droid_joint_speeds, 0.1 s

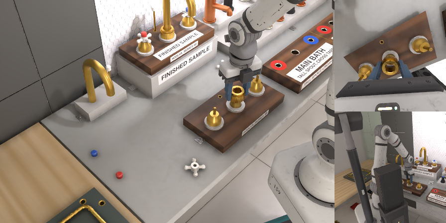R joints 75 10 135 0 35 -167, 151 -336 85, 0 1 -100, -100 -3 0, 47. Torso joints 433. Base. Camera 620 414 894, -22 -67 -71, -94 34 -3

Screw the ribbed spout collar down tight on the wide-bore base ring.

[0.01, 0.16, 0.06, 0.00, -0.22, -0.01, 0.66, 0.000, 0.000, 0.000, 0.00]
